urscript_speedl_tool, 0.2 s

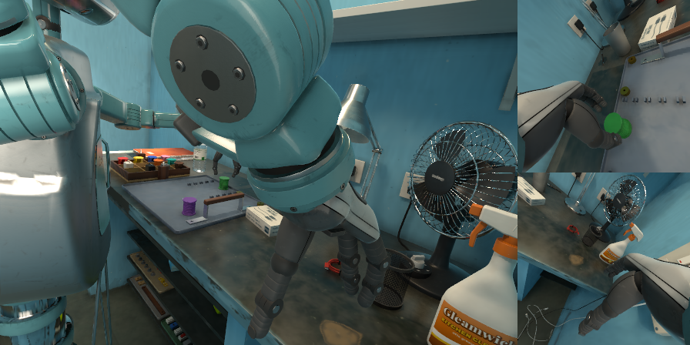R 75 171 205, 0 100 0, 86 0 50, 96, tips 15 -12 123, 21 106 124, 4 106 125. L -101 301 1064, 0 100 0, -100 0 0, 59, tips 15 -10 124, 21 -84 125, 4 -84 126. Base. Camera 376, 3 25 97, 99 -13 0

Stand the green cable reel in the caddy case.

speedl(in_tool([0.000, 0.000, 0.000, 0.00, 0.00, 0.00]), a=5) # right
rq_move(0) # right
set_thumb([0.000, 0.000, 0.000]) # right
set_index([0.000, 0.000, 0.000]) # right
set_middle([0.000, 0.000, 0.000]) # right
speedl(in_tool([0.002, 0.001, 0.069, 0.00, 0.00, 0.00]), a=5) # left
rq_move(98) # left
set_thumb([0.000, 0.000, 0.000]) # left
set_index([0.000, 0.000, 0.000]) # left
set_middle([0.000, 0.000, 0.000]) # left
set_base([0.000, 0.000, 0.00])
